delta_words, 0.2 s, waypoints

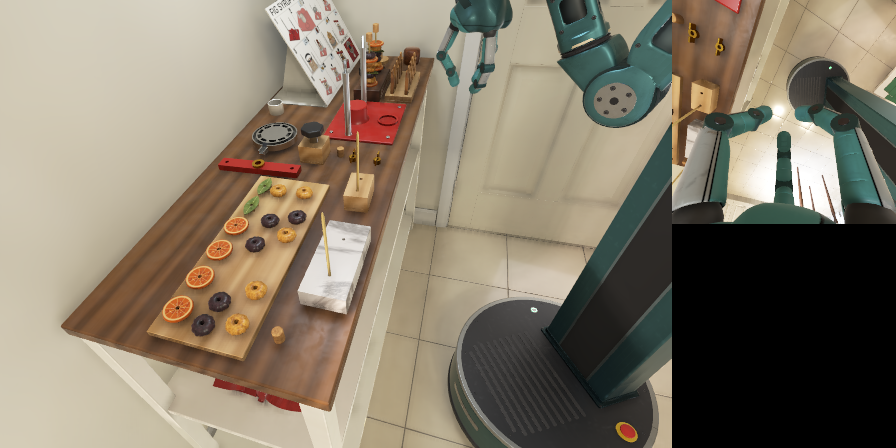R 231 303 700, 0 100 0, 94 0 -34, 32, tips 0 -25 152, 21 12 153, -21 12 153. Base. Camera 1356, -5 69 73, 100 7 0

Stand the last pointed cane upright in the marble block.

R right 0 open 1t500500500i500500500m500500500 B519500505
